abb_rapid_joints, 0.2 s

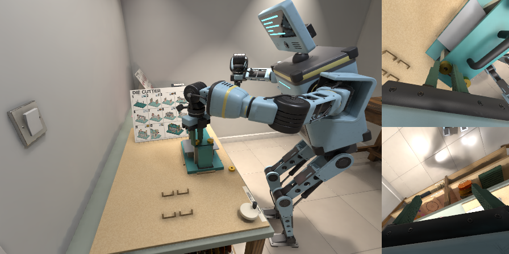R joints 107 46 -57 127 -79 114 -98, 383 -202 1041, 0 0 -100, 0 100 0, 110. L joints 119 46 -86 74 90 -96 163, 601 353 980, 1 0 -100, -70 -71 0, 25. Torso joints 409. Base. Camera 539 996 1359, 12 -89 -43, -99 -12 -3
T_ROB_R: MoveAbsJ [107.1,45.6,-57.3,126.7,-79.2,114.5,-98.4], vmax, fine, tool0;
T_ROB_R: g_MoveTo 110.0;
T_ROB_L: MoveAbsJ [118.8,45.8,-85.5,73.6,89.9,-96.0,163.5], vmax, fine, tool0;
T_ROB_L: g_MoveTo 25.2;
Set_torso [408.8];
Set_base [0.0,0.0,0.0];

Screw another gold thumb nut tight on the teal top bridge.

T_ROB_R: MoveAbsJ [106.8,45.7,-57.5,126.8,-79.4,114.3,-98.5], vmax, fine, tool0;
T_ROB_L: MoveAbsJ [118.7,45.7,-85.8,73.4,90.1,-95.8,139.6], vmax, fine, tool0;
T_ROB_L: g_MoveTo 13.2;
Set_torso [410.3];
